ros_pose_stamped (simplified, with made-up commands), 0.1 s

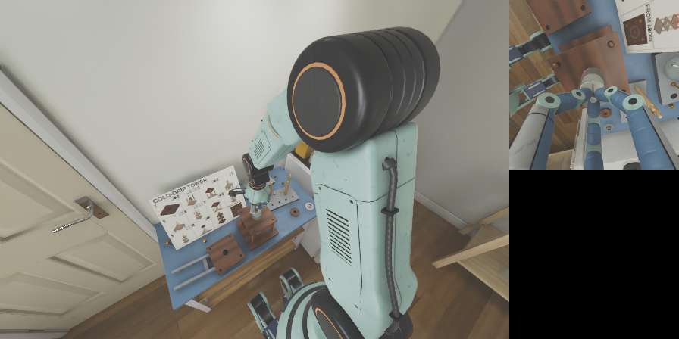R 345 -35 207, 0 0 -100, 62 -79 0, 5, tips 0 -12 145, 8 4 146, -9 5 146. Base. Camera 44 167 811, 58 -37 -73, -54 -84 0
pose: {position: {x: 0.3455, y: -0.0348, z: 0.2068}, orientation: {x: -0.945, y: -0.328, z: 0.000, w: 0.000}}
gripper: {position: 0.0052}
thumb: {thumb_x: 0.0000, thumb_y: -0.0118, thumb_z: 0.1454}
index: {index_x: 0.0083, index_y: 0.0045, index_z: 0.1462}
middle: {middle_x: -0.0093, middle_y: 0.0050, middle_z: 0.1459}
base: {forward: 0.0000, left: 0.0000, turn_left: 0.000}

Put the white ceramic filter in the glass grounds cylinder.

pose: {position: {x: 0.3455, y: -0.0348, z: 0.2072}, orientation: {x: -0.945, y: -0.327, z: 0.000, w: 0.001}}
gripper: {position: 0.0000}
thumb: {thumb_x: 0.0000, thumb_y: -0.0058, thumb_z: 0.1434}
index: {index_x: 0.0013, index_y: -0.0005, index_z: 0.1422}
middle: {middle_x: -0.0013, middle_y: 0.0010, middle_z: 0.1419}
base: {forward: -0.0001, left: 0.0002, turn_left: 0.000}
